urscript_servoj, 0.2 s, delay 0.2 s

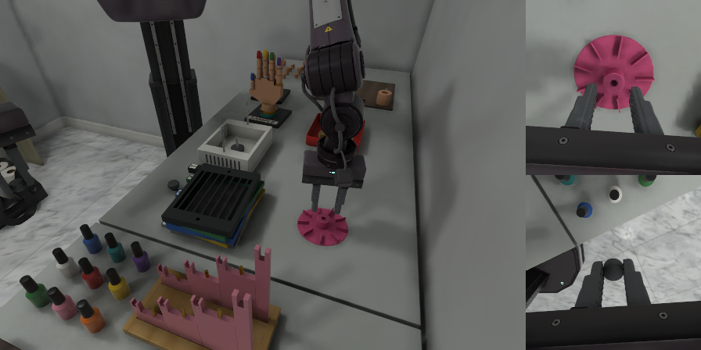R joints 104 41 -122 88 -68 11 102, 532 -256 182, 0 0 -100, 56 -83 0, 21. L joints 84 25 -124 49 -58 18 97, 606 288 62, 0 0 -100, -40 -92 0, 36. Torso joints 821. Base. Camera 1009 47 495, -76 20 -61, 25 97 0
servoj([1.8117, 0.7147, -2.1236, 1.5315, -1.1797, 0.1946, 1.7803]) # right
rq_move(207) # right
servoj([1.4674, 0.4319, -2.1555, 0.8510, -1.0112, 0.3178, 1.6995]) # left
rq_move(171) # left
set_torso([0.821])
set_base([0.000, 0.000, 0.0000])

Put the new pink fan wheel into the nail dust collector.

servoj([1.8121, 0.7154, -2.1235, 1.5331, -1.1798, 0.1941, 1.7810]) # right
rq_move(255) # right
servoj([1.3734, 0.3703, -2.1636, 0.7228, -0.9582, 0.3367, 1.6770]) # left
set_base([0.000, 0.000, -0.0002])
